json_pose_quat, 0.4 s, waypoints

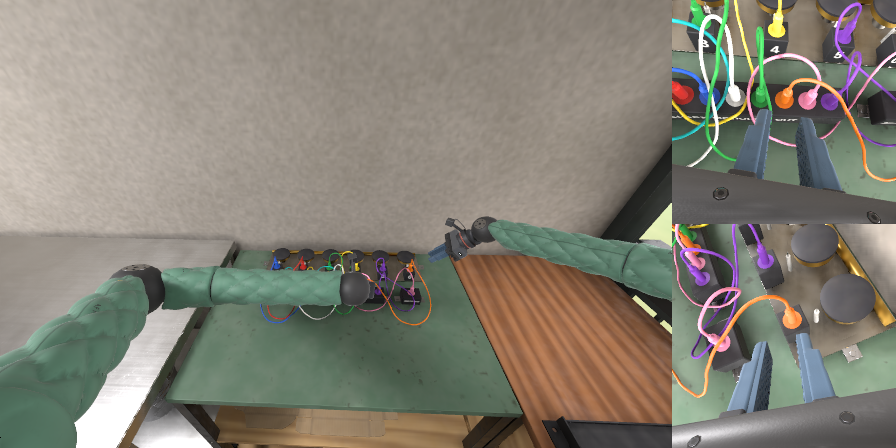R 883 -341 148, 15 65 -74, 98 -22 1, 23. L 733 -54 142, 66 -12 -74, -18 -98 0, 23. Base. Camera 155 -1 813, 81 3 -58, 3 -100 0
{"right": {"position": [0.883, -0.341, 0.148], "rotation": [0.222, -0.726, -0.586, -0.283], "gripper": 0.023}, "left": {"position": [0.733, -0.054, 0.142], "rotation": [0.031, 0.928, -0.084, 0.361], "gripper": 0.023}, "base": [0.000, 0.000, 0.000]}

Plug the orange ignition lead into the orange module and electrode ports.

{"right": {"position": [0.833, -0.402, 0.227], "rotation": [0.223, -0.726, -0.586, -0.283]}, "left": {"position": [0.678, -0.013, 0.225], "rotation": [0.029, 0.929, -0.084, 0.360]}}
